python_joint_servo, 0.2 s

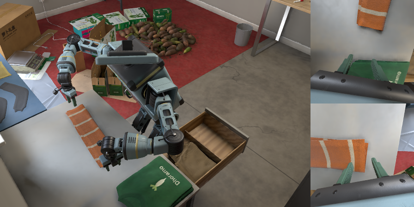R joints 125 61 -113 120 91 -72 41, 418 -276 250, -3 9 -100, 27 -96 -9, 55. L joints 123 74 -98 109 100 -88 -56, 432 385 316, -9 -12 -99, -100 3 9, 55. Torso joints 414. Base. Camera 741 1213 1558, -42 -61 -68, -83 55 2
right.servo_j([2.181, 1.070, -1.971, 2.097, 1.582, -1.251, 0.720])
right.gripper.move(0.055)
left.servo_j([2.141, 1.285, -1.711, 1.907, 1.744, -1.538, -0.981])
left.gripper.move(0.055)
torso.move(0.414)
base.move(0.000, 0.000, 0.000)

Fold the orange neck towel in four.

right.servo_j([2.190, 1.077, -2.011, 2.117, 1.553, -1.211, 0.856])
left.servo_j([2.142, 1.325, -1.703, 1.910, 1.742, -1.537, -1.012])
